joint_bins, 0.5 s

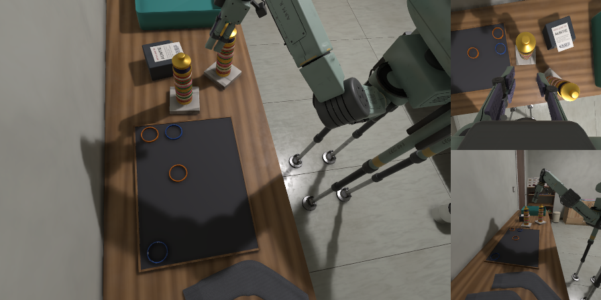R joints -28 121 66 81 78 103 129, 744 -184 313, 34 -6 -94, -18 -98 0, 42. Torso joints 560. Base. Camera 881 383 841, -17 -39 -91, -98 20 9

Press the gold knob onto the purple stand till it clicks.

124 129 123 134 125 130 124 89 128 128 128 128
